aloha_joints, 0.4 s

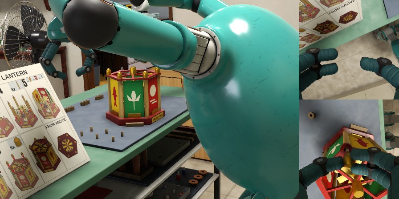R joints 122 73 -73 117 113 -95 -95, 418 -160 196, -7 0 -100, -98 19 7, 8, tips 0 -16 130, 12 10 131, -12 9 130. L joints 131 116 -75 129 -60 104 -73, 326 357 249, 0 1 -100, -48 -88 -1, 29, tips 0 24 130, 12 -23 131, -12 -23 131. Torso joints 383. Base. Camera -325 1108 445, 48 -84 -26, -87 -49 -4
[2.286, 2.017, -1.312, 2.258, -1.050, 1.811, -1.270, 0.23, 0.000, 0.024, 0.130, 0.012, -0.023, 0.131, -0.012, -0.023, 0.131, 2.138, 1.267, -1.267, 2.044, 1.977, -1.652, -1.664, 0.06, 0.000, -0.016, 0.130, 0.012, 0.010, 0.131, -0.012, 0.009, 0.130, 0.383, 0.000, 0.000, 0.000]

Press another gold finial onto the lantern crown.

[2.286, 2.017, -1.312, 2.258, -1.050, 1.811, -1.270, 0.23, 0.000, 0.024, 0.130, 0.012, -0.023, 0.131, -0.012, -0.023, 0.131, 2.104, 1.273, -1.275, 2.060, 1.945, -1.627, -1.669, 0.00, 0.000, -0.013, 0.128, 0.012, 0.007, 0.130, -0.012, 0.006, 0.129, 0.383, 0.000, 0.000, 0.000]
